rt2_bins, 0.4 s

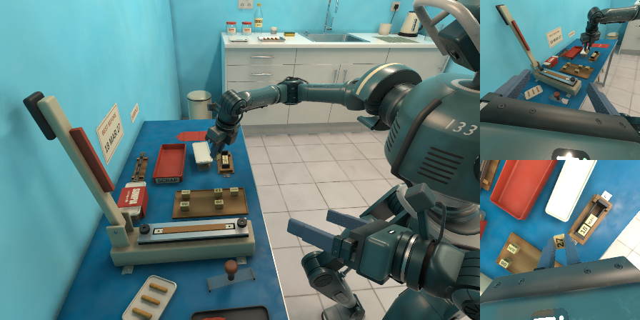R 501 -389 845, 22 -26 -94, -78 -62 -1, 19. L 419 124 1013, 50 -83 -24, -83 -39 -39, 110. Camera 619 391 1333, -21 -81 -55, -97 24 2

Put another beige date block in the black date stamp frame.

0 106 80 126 127 128 33 255 128 128 128 128 128 128 0
